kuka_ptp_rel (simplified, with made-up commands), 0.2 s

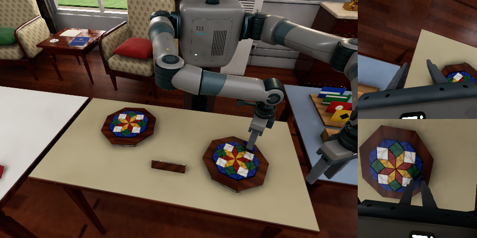R joints 88 -3 -93 79 -91 86 22, 578 149 63, 0 0 -100, -87 49 0, 23. L joints 95 33 -96 62 -85 88 45, 762 310 120, 0 -1 -100, 27 -96 1, 60. Torso joints 646. Base. Camera 1112 -146 695, -73 0 -68, -1 100 1

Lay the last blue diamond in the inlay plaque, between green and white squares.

R: PTP_REL {A1 0.00, A2 0.09, A3 0.00, A4 0.01, A5 0.00, A6 0.00, A7 -0.08}
R: GRIP(0.4)
